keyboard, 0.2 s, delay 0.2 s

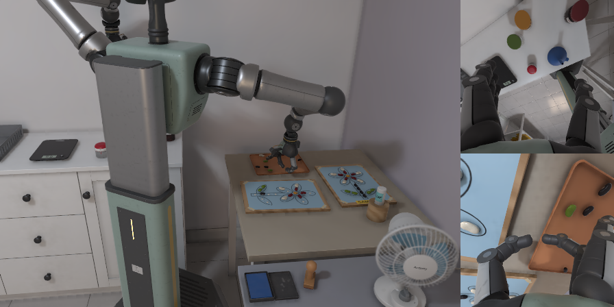R 253 801 1479, -6 99 11, -53 -12 84, 14, tips 0 -16 129, 23 98 133, 0 15 131, -23 102 130. L -509 412 1701, 0 100 0, 91 0 -42, 126, tips 0 76 145, 23 -74 147, 0 -74 147, -23 -74 147. Base. Camera 839, 1 44 90, 100 -1 0

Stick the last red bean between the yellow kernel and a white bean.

R> d5 f2 w45 i1 e2
